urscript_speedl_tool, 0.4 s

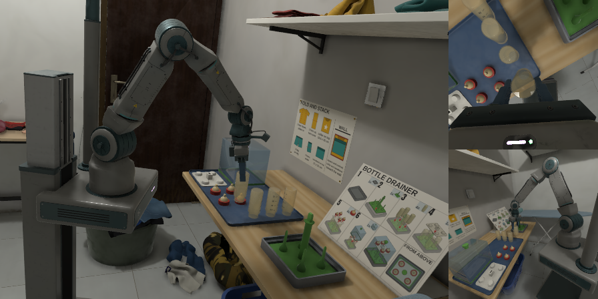R 125 446 1192, 18 98 -1, -9 1 -100, 47. Base. Camera 625, 4 29 96, 99 -12 0

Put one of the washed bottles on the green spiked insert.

speedl(in_tool([0.148, 0.091, -0.110, -0.03, 0.01, 0.16]), a=5)
rq_move(169)
set_base([0.000, 0.000, 0.000])
